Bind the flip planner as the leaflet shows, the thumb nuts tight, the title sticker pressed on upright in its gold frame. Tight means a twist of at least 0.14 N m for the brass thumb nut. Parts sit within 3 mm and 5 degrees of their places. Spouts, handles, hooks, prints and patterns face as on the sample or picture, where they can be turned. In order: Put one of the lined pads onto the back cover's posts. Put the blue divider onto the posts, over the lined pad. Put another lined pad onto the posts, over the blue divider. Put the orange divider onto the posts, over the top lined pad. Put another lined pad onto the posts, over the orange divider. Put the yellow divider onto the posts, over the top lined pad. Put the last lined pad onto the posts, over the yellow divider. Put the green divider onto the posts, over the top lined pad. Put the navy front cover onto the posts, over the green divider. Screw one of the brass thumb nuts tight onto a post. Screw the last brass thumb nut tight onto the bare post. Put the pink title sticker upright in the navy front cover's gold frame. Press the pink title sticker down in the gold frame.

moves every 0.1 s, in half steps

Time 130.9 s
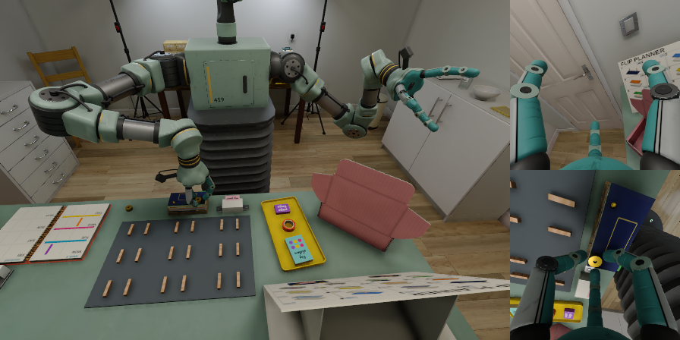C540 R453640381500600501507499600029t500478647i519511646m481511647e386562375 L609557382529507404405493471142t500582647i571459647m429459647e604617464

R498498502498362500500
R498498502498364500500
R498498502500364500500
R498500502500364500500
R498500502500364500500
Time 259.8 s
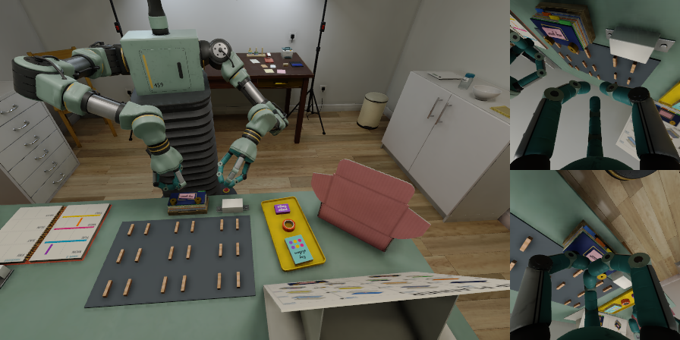C540 R437634389518598496591485539006t500483633i507496621m493496621e361550400 L478626385453560436564574522018t500517646i515491646m485491647e522624482

R492458514466448472500
R496474510462448472500
R498486504458448474500
R498496500456450476500
R498500498452450478500
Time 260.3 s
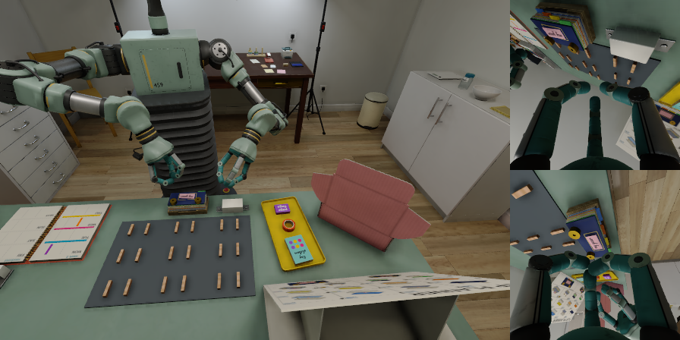C540 R437628390543588480563487576006t500483633i507496621m493496621e344555400 L478626385453560436564574522018t500517646i515491646m485491647e522624482

R498504498452454480500
R496506500452458482500
R496506500460468486500
R496502500468476490500
R498500502482488494500
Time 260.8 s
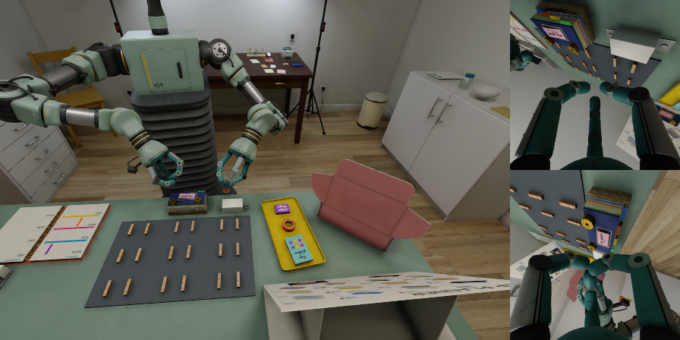C540 R437629389561573468537509592006t500483633i507496621m493496621e334567402 L477626385453560436564574522018t500517646i515491646m485491647e522624482

hold
R498498502498500498500
hold
R498498502
Ri490500492m510500492
Rt500508504i487500497m512497496
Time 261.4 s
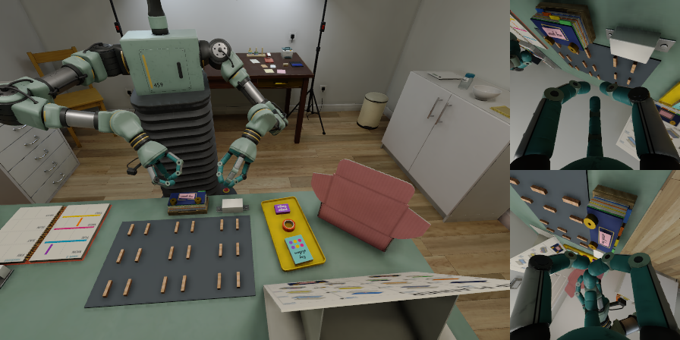C540 R437629389563571467535512593006t500483633i507496621m493496621e332569402 L477626385453560436564574522018t500517646i515491646m485491647e522624482

Rt500524506i491500513m509498514
Rt500539502i503509529m496506528
Rt500546489i508515528m491507526
Rt500541482i506511516m488509516
Ri504504505m496503506
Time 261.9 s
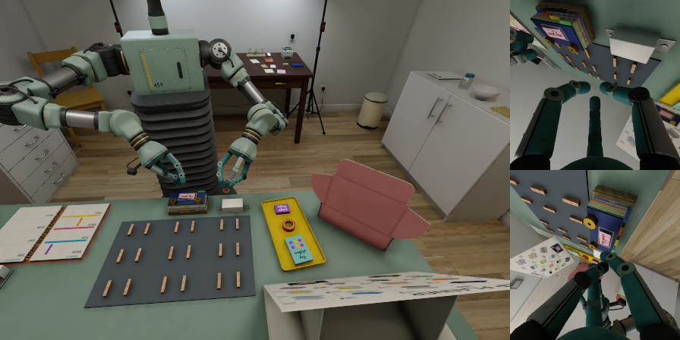C540 R437629389563571467535512593024t500525636i514511654m484506654e332569402 L477626385453560436564574522018t500517646i515491646m485491647e522624482

Rt500504497i498501501m503501501
Rt500495505i498499498m506499496
Rt500485510i496496486m506498484
Rt500475513i500496467m504499467
Rt500474512i505499459m495504461
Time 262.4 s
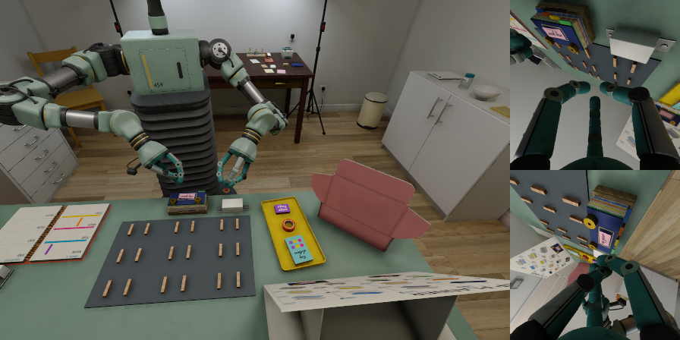C540 R437629389563571467535512593009t500520639i508505641m492503639e332569402 L477626385453560436564574522018t500517646i515491646m485491647e522624482

Rt500484507i508504470m492506470
Rt500488506i503505481m497505481
Rt500494502m497503494
Rt500495501i502501497m498501498
R500500502m499501499
